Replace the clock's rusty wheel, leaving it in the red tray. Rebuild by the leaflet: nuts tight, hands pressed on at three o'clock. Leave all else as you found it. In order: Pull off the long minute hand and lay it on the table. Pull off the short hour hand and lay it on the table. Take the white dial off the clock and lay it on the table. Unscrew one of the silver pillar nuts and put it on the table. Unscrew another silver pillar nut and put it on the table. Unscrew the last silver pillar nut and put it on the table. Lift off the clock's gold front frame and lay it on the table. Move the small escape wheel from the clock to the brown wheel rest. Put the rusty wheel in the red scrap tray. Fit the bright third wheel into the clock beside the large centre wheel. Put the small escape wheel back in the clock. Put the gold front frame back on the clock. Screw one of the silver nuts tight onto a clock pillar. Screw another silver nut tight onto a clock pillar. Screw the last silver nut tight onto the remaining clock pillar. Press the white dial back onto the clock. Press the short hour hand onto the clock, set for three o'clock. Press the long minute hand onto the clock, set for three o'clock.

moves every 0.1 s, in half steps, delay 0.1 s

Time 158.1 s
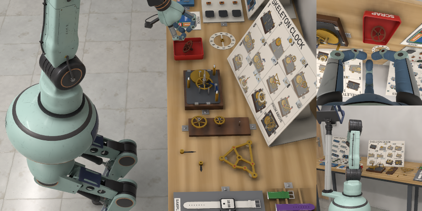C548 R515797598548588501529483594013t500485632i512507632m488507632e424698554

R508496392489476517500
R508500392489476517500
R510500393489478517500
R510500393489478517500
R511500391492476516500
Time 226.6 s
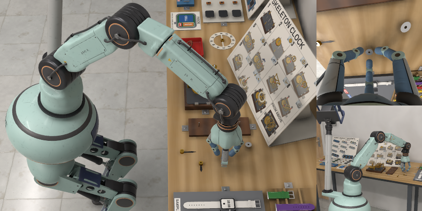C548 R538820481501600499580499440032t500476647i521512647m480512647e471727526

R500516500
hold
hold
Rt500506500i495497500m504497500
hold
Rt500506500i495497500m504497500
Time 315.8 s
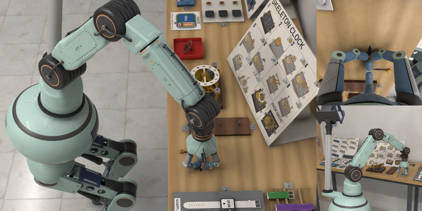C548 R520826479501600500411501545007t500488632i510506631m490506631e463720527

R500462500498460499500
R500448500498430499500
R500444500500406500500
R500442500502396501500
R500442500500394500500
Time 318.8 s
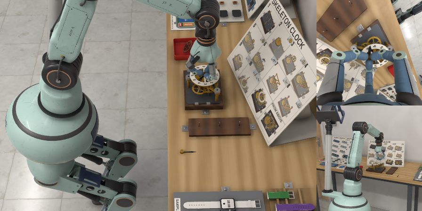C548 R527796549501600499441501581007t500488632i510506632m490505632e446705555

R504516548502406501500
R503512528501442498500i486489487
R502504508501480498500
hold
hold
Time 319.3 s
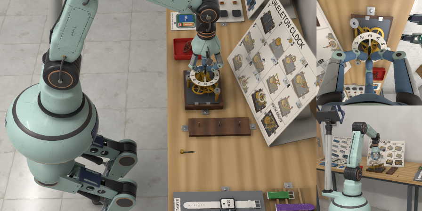C548 R528798555501600499412501547007t500488632i510506632m490505632e447705556

hold
R499502502
R499506502
R499508502
R500508500
R500512500
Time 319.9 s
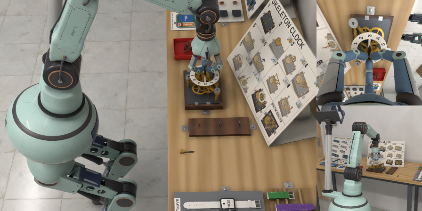C548 R528800556501600500412501547007t500488632i510506632m490505632e447705556

R500516500
R500514500
R502508501
hold
R500502500
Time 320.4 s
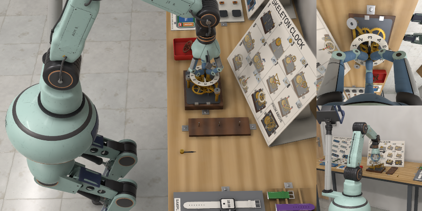C548 R528803556501600500412501547007t500488632i510506632m490506632e448706556

hold
hold
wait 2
R500504500
R500506500
R500506500
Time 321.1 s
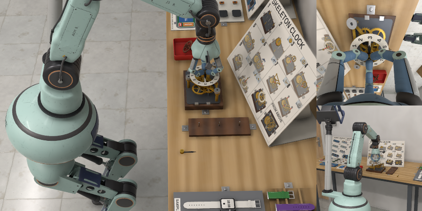C548 R528804556501600500412501547007t500488632i510506632m490506632e449706556

R500504500
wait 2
Rt500509494i489491490m511493492
Rt500503498i496497497m504497498
Rt500499500i501500500m499500500
Rt500497500i503502500m497502500
Rt500497500
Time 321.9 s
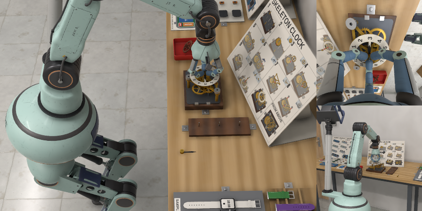C548 R528804556501600500412501547011t500486632i512506632m489506632e449706556

hold
Rm499501500
Rt500499500m499501500
Ri501501501m499501501
hold
Rm499500501
Rm499500500
hold
Rt500500501
R500494500
R500488500
R500486500
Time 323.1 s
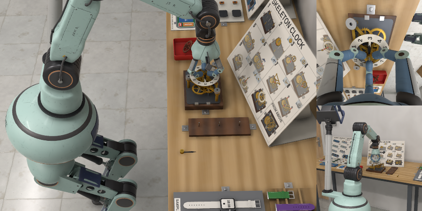C548 R528803556501600500412501547017t500484633i514508633m486508632e448706556

R501488498
hold
R500498500
Rt500505500i496498500m504498500
hold
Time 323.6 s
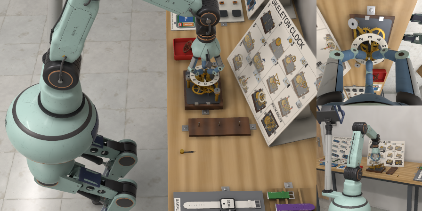C548 R528801556501600500412501547015t500485633i514508633m486508633e448706556

Rt500505500i496497500m504498500
Rt500505500i496497500m504497500
Rt500505500i496497500m504497500
Rt500505500i495498500m504497500
Rt500504500i495498500m505498500
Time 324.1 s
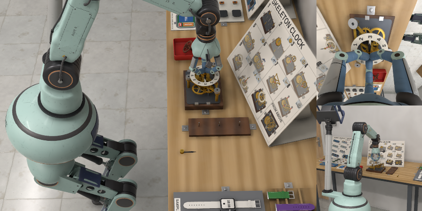C548 R528801556501600500412501547001t500493633i508504633m492504633e448706556

Rt500502499i498499499m502499499
Rt500502498i498499498m502499498
R500506500t500504497i496498497m503498497
R500512500
R498516499
R498516499t500503498m502499499
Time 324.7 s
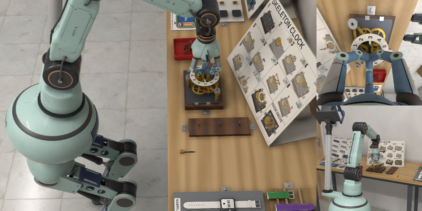C548 R528802556501600500412501547000t500494633i507505633m494504632e448706556

R497522501
R497526501
R497530501i496497499
R498534499
hold
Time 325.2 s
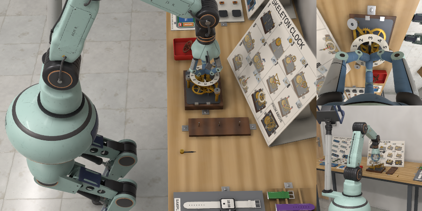C548 R528803556502600499412502547000t500494631i507505631m493504630e449706556

Rt500502501i497498501
R497522501t500501500i499499500m501499500
R497512501t500499500i501500500m499500500
R497500501t500497500i503502500m497502500
R498490499t500496501m497502501
R500490500
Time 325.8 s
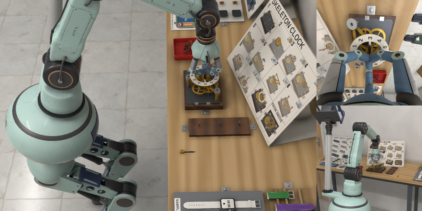C548 R528803556501600499412501547003t500491631i509506631m492504630e448706556

Rt500498501i501500501
Rt500498500i501500501m498501501
Rt500498500i501500501
R498496496t500493501i506503501m494504502
R493482478500504500500t500493501m494504501
R486470457500510500500m495503501
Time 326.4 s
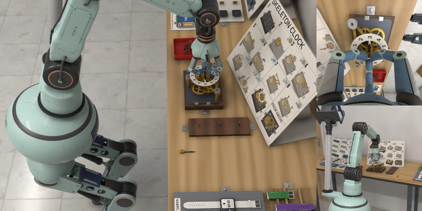C548 R528801555501600500412501548014t500484632i513508632m487507632e447705556

R475476430500516500500
R468490408500520500500
R466498400500520500500
R466500400499520502500
R466500400499520502500
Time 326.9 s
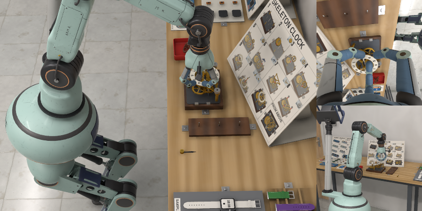C548 R520797533501600500421501561022t500481633i516509633m484509633e441703553

R466500400499520502500
R466502400497520501500
R466502400498520499500
R466508400500520500500
R469518407499520502500
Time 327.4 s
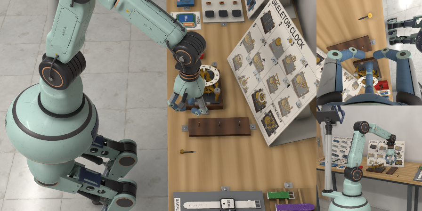C548 R510797505502600501434501575022t500481633i516509633m484509633e442704547

R477548427497520501500
R483578450497520501500
R492588476499518502500
R499578494499516502500
R501546503
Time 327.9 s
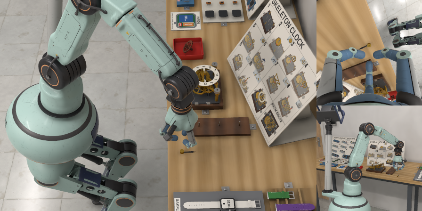C548 R506816490500600500450500587022t500481633i516509633m484509633e450708539

R499514502498502499500
hold
R500500500
hold
hold
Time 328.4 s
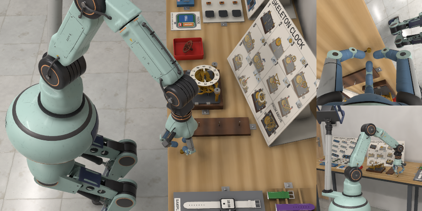C548 R506818490501600500451501587022t500481633i516509633m484509633e451709538

R500516500
R500530500
R502532501
R500526500
R500520500
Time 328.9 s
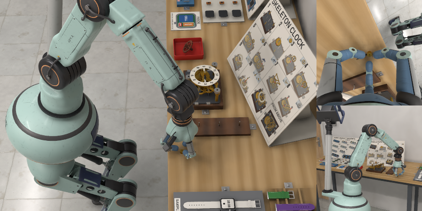C548 R506825490501600500451500587022t500481633i516509633m484509633e453710537

R500516500
hold
hold
Rt500506500i496498500m504498500
hold
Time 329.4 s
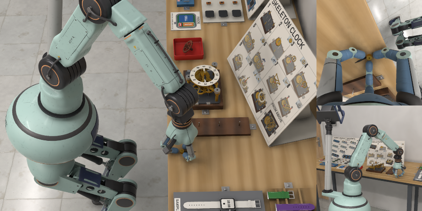C548 R506826491501600500451501587018t500484633i515509633m485509633e454711536

Rt500505500i496497500m504498500
Rt500504500i496497500m504497500
Rt500504500i496497500m504497500
Rt500502500i498499500m505497500
Rt500502498i496498497m504498497
Rt500507494i489494491m510494491
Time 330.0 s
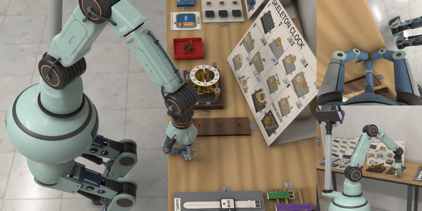C548 R506826491501600500451501587009t500488633i511506633m489506634e454711536

Rt500511491i485492487m514492486
Rt500508494i488494491m511494491
hold
hold
R500482500i489493491
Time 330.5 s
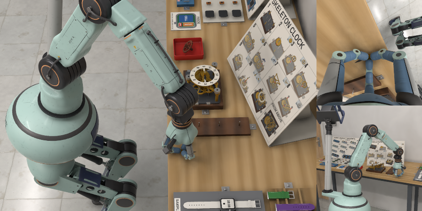C548 R506826491501600500451500587007t500489632i510506632m490506632e454711536

R500460500
R500432500
R501410503
R502402511t500508494i488493490m512493490
R508406524t500510493i486492489m513492488
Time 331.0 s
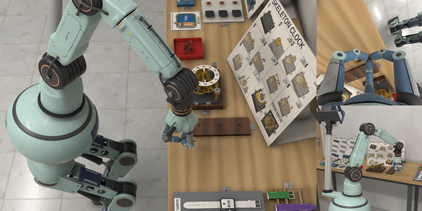C548 R506806492501600499451501587007t500489632i510506632m490506632e446706542

R520432552t500511492i485491487m515491487
R528460580t500512491i484491486m516491486
R533482595
R534496600
R535500598
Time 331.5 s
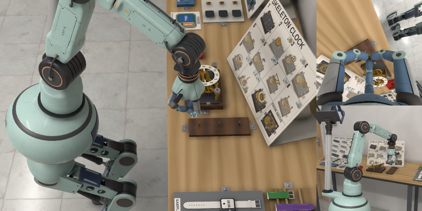C548 R513796513501600499451501587007t500489632i510506632m490506632e441703550

R534500600
R534502600
R535502598
R535502601
R533504597500500500500
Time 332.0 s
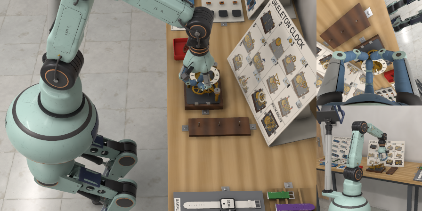C548 R523796541501600499451501587007t500489632i510506632m490506632e443703554

R530510588
R524516572
R514512541
hold
hold
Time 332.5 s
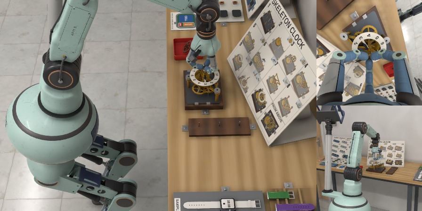C548 R528798556501600499451501587007t500489632i510506632m490506632e447705557

hold
hold
R501506498
R501510498
R502508501
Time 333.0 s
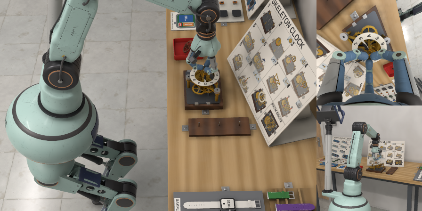C548 R528799555501600499451501587007t500489632i510506632m490506632e447705556

R502506501
R500504500
R500504500
Ri485491487
hold
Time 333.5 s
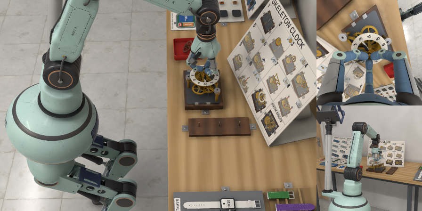C548 R528800556501600499451501587007t500489632i510506632m490506632e448705556

hold
R500502500
R500506500
R500508500
hold
hold
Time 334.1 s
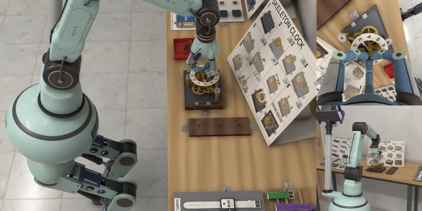C548 R528801556501600499451501587007t500489632i510506632m490506632e448706556

Rt500509493i488493491m512492489
Rt500503498i496497497m505497497
Rt500499500i501500500m499501500
Rt500497500i503502500m497502500
Rt500496500i503502500m497502500
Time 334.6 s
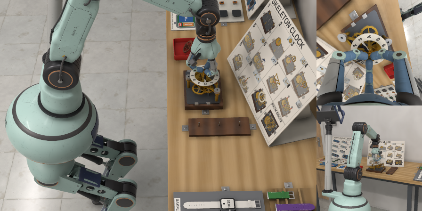C548 R528801556501600499451501587010t500487632i512506632m488507633e448706556

hold
Rt500498500m498501500
hold
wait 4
R500490500
R500482500t500505500i496498500m504498500
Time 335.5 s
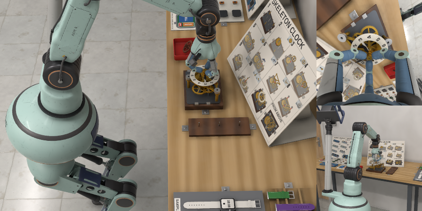C548 R528801556501600499451501587016t500484632i514507632m486508632e448705556

R500486500
Rm504498500
Rt500504500i496498500m504497500
Rt500504500i496498500m504497500
Rt500504500i496498500m504497500
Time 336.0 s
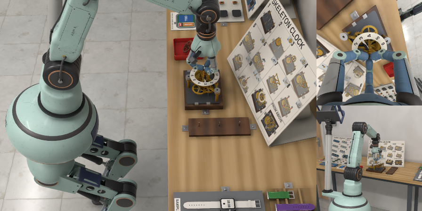C548 R528799556501600499451501587004t500490632i509505632m491505633e447705556

Rt500504500i496498500m505498500
Rt500501500i499500500m501500499
Rt500502499i498498498m503499498
Ri497498498m503498498
Rm503498498
R500506500
R500512500
R500514500
